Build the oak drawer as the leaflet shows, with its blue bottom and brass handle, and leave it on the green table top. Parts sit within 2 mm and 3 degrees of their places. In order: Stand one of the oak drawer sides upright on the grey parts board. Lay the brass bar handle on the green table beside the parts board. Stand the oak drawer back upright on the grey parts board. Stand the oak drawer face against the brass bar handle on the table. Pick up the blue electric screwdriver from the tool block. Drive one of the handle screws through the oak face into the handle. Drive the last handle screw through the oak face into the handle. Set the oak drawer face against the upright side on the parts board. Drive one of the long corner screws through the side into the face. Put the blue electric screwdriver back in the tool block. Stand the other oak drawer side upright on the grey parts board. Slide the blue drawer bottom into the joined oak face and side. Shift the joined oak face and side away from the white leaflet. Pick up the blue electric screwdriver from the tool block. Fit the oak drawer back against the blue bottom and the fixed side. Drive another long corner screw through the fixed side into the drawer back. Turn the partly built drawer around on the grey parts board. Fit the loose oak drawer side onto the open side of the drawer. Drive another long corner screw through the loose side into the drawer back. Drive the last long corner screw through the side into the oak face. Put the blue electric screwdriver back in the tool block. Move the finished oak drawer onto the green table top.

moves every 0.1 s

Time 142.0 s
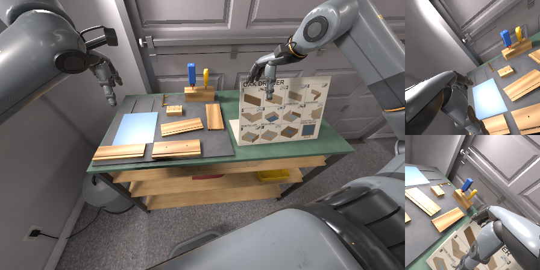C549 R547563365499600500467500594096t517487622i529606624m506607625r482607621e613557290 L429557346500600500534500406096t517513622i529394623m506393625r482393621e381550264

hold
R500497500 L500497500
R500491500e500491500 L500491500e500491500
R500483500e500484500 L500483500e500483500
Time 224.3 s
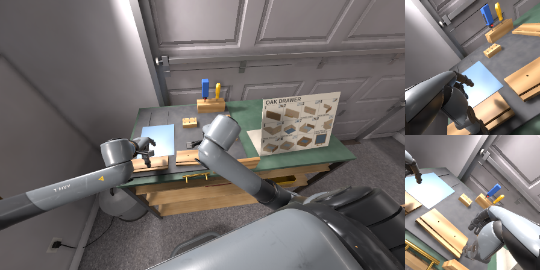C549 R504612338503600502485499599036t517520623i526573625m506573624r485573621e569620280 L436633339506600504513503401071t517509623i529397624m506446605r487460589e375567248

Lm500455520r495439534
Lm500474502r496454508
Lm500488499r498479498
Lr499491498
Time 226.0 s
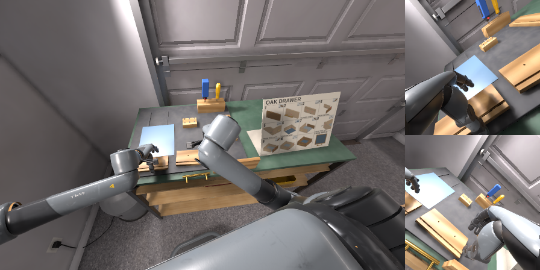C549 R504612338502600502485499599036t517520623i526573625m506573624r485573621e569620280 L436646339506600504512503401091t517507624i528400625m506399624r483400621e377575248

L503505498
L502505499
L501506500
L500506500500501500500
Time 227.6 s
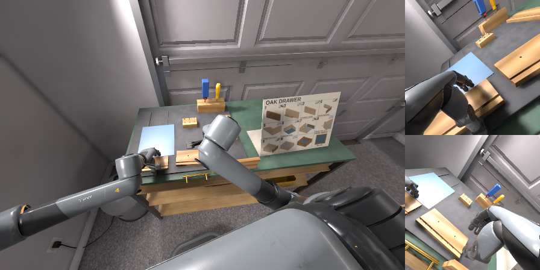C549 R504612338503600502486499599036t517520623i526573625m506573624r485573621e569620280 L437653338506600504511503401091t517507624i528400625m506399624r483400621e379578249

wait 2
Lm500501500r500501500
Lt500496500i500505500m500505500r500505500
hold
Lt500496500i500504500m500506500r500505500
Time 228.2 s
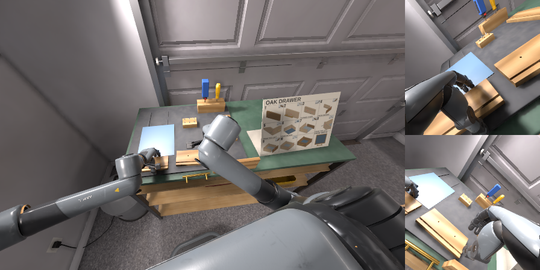C549 R504612338502600502485499599036t517520623i526573625m506573624r485573621e569620280 L437653338506600503511503401084t517504624i528404625m506403624r483403621e379578249

Lt500497500i500504500m500505501r500505500
Lt500496500i500504500m500505500r500505500
Li500504500m500505500r500505500
Lt500497500i500498500m500505500r500505500
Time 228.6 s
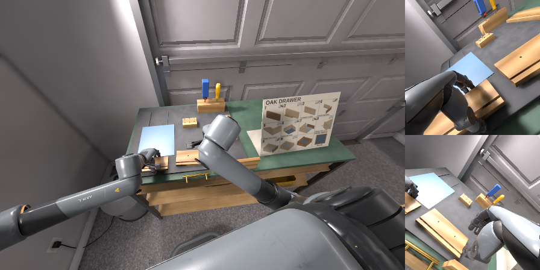C549 R504612338502600502485499599036t517520623i526573625m506573624r485573621e569620280 L437653338506600503511503401074t517499624i528408625m506409624r484410621e379578249

Lt500497500m500505500r500505500
Lt500497500m500505500r500501500
Lt500501500i500501500m500500499
Lt500480500i499512501m500505500r500503500
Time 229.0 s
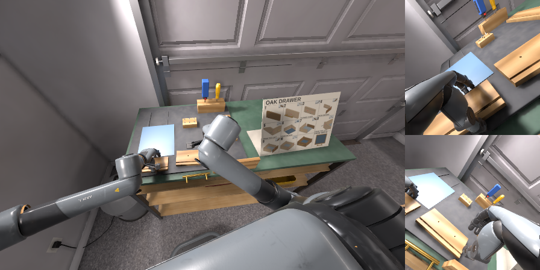C549 R504612338502600502485499599036t517520623i526573625m506573624r485573621e569620280 L437653338506600503511503401073t517498624i528406625m506411624r484411621e379578249

Lt502460495i498523500m500511499r500506500
Lt504449489i498528498m500516498r501508500
Lr501509500
Lt504450487i498528497m500519497
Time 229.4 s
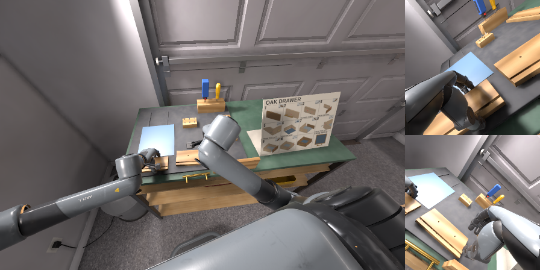C549 R504612338502600502485499599036t517520623i526573625m506573624r485573621e569620280 L437653338506600503511503401066t517494624i527411625m506411624r484411621e379578249

hold
hold
hold
R500500501 L501499500
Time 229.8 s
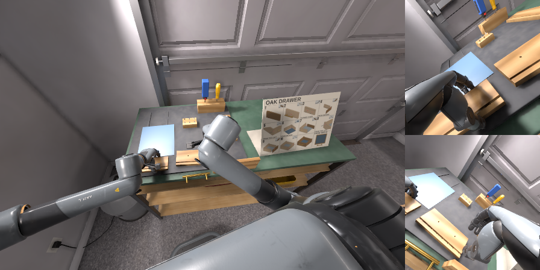C549 R504612338502600502485499599036t517520623i526573625m506573624r485573621e569620280 L437653338506600503511502401066t517494624i527411625m506411624r484412621e379578249

R500500506500497500500t500496500i500504500m500504500r500504500 L501496500
R499501514500493501500 L500493500
R499501525500488502500 L500487501500502500500
R498501534500483503500 L501482503499505501500
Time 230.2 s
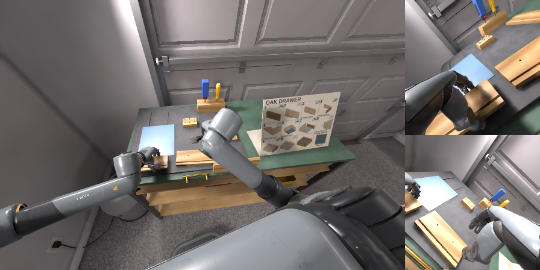C549 R503612346501600502472499596044t517516623i526577625m506577625r485577621e570619282 L437649338506600503509502400066t517494624i527411625m506411625r484412621e378577249

R497499541500479504500 L502477506497510501500
R496497545500476505500 L504474509496515501500
R494493546501475506500 L506472511497520500500
R493489545503475508500 L508472512498523499500
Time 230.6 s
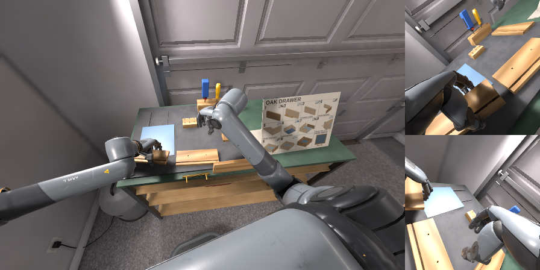C549 R500610364493600501441495581044t517516623i526577625m506577625r485577621e570615290 L439639342506600497484498401066t517494624i527411625m506411625r484412621e377567252

R492485541504475509500 L511469512499523497500e500467513
R491481537504475510500 L513468511501522494500e501469511
R489476533505475511500 L516468510504520492500e502475509
R487474528506475513500 L518469510507519491500e502478507
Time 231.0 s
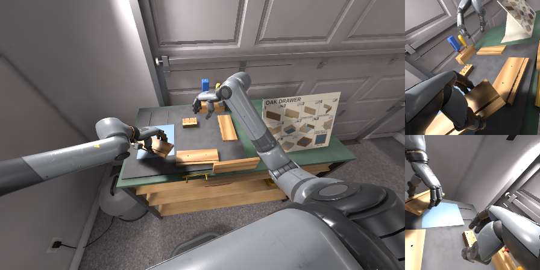C549 R495602379478598502417481553044t517516623i526577625m506577625r485577621e567608303 L446626347515599498454505411066t517494624i527411625m506411625r484412621e377555257

R485473523507475514500 L518471509509517490500
R484474518507475515500 L518474508510515490500
R482476512507475516500 L518476508511513490500
R480480507506475516500 L517479508511512490500
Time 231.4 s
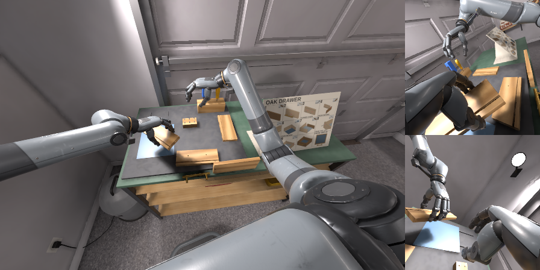C549 R487591386457590499411458517044t517516623i526577625m506577625r485577621e561601313 L454614351530595508439525425066t517494624i527411625m506411625r484412621e378550259

R480486503505475516500 L515483507511511490500
R480491501505475517500 L515484507511511490500
R480497499504477518500 L514485508512511491500
R482502497503479517500 L514485509512511491500
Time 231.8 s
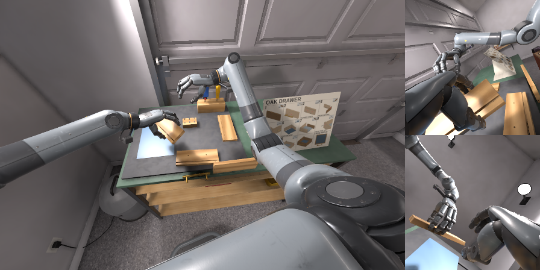C549 R478587386438577486425436483044t517516623i526577625m506577625r485577621e551594320 L461608355545588518433546442066t517494624i527411625m506411625r484412621e379559259

R486504497502483514500 L514486511513512490500
R489505497501487510500 L514486513514513490500
R493504498500492505500 L513488513513513491500
R498502499500497502500 L511490512512512492500
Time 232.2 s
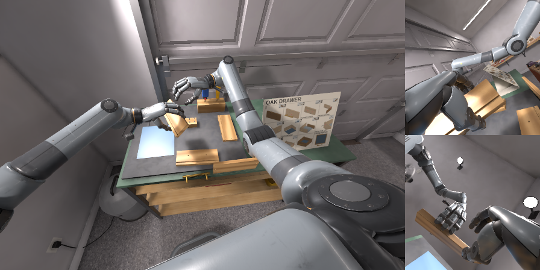C549 R474589385432569476437428471044t517516623i526577625m506577625r485577621e544588324 L467602361560576523432564465066t517494624i527411625m506412625r484412621e386576263

L508493510509509493500
L506495507506506495500
L503497503503503498500
hold
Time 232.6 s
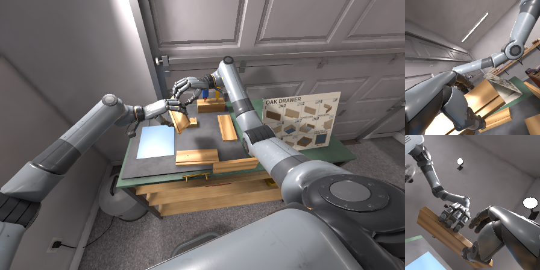C549 R474589385431569476438427471044t517516623i526577625m506577625r485577621e544588324 L469600364567571524433571476066t517494624i527411625m506412625r484412621e392582267

hold
hold
R500499500
R499501500
R497504499499500500500
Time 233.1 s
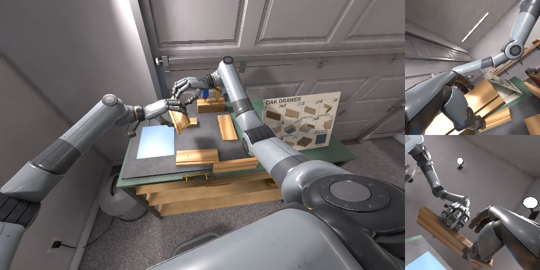C549 R474589385431569476438428471044t517516623i526577625m506577625r485577621e544588324 L469600364566571524433570476066t517494624i527411625m506412625r484412621e392582267

R493509498
R490513497498500499500
R488515496t500506500i499494499m500495500r500495500
R487516496499500499500
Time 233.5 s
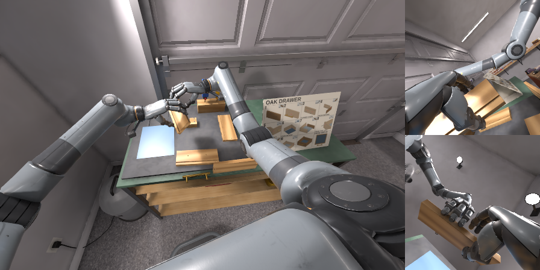C549 R470594384432569474437427473042t517517623i526576625m506576625r485576621e542589323 L469600364566571524433570476066t517494624i527411625m506412625r484412621e392582267

R489513496499501499500m500495500r500495500
R492508497t500509499i500496500m500498500
R496504498500500500500t500501500i500500501
R498502499t500506499i500497500m500498500
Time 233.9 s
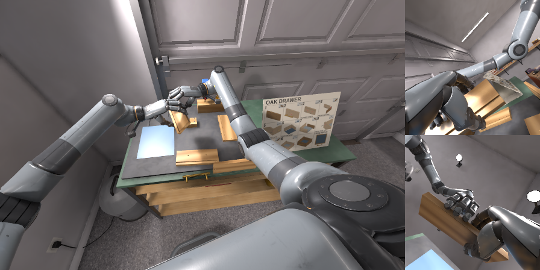C549 R466598383432569474436427474029t517525623i526570625m506571624r485571621e540591322 L469600364566571524433570476066t517494624i527411625m506412625r484412621e392582267

Rt500497501i500501500m500499500
Rm500501500
Rm500501500
Rt500505500i500496500m500495500r500495500
Rm500495500
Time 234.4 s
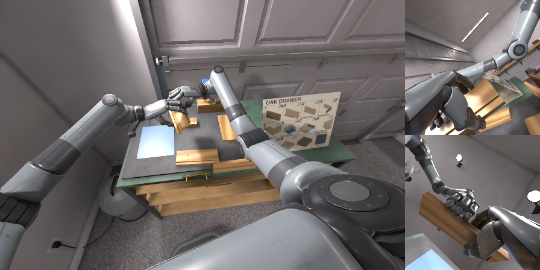C549 R466598383432569474436427474026t517526624i525569625m506569625r485569621e540590322 L469600364566571524433570476066t517494624i527411625m506412625r484412621e392582267

Rt500506500i500495500m500495500r500495500
Rt500505500i500495500m500495500r500495500
Rt500504500i500495500m500495500r500495500
Rt500505500i500495500m500495500r500495500
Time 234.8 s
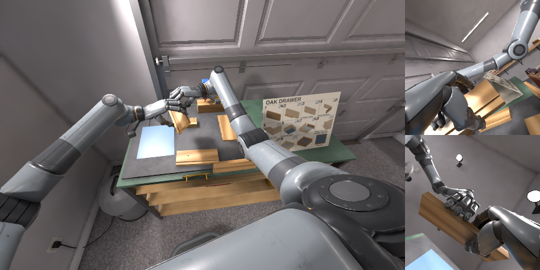C549 R466598383432569474436428474015t517531624i525562625m506562625r486563621e540590322 L469600364566571524433570476066t517494624i527411625m506412625r484412621e392582267

Rt499500500i500495500m500495500r500495500
Rt500499500i500495500m500495500r500495500
Rt500503499i500499500m500499500r501494500
Rt502523493i499492497m500497498
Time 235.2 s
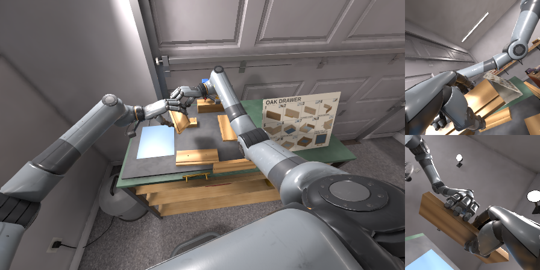C549 R466598383432569474436428474013t517530624i525559625m506559625r486558622e540590322 L469600364566571524433570476066t517494624i527411625m506412625r484412621e392582267

Rt505539482i499483492m500492495r500495498
Rt507548471i498476487m500487493r501491496
Rt508546472
Rt508546473i498475488m500487494
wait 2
Ri498475487
Lt502473497i499514499m500509499r500504500
Lt501500500i500501500m500501500r500501500
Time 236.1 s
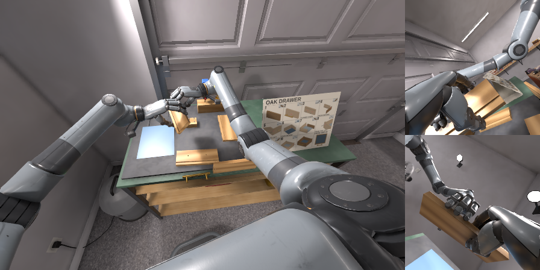C549 R466599383432569474437427473008t516534623i525558624m506559624r486558622e540590322 L469600364566571524433571476067t517495624i527411625m506412625r484412621e392582267

Lt500501500i500499500m500499500r500499500
Lt500501500i500498500m500498500r500498500
Lt499500500i500497500m500497500r500497500
Lt500501500i500497500m500497500r500497500
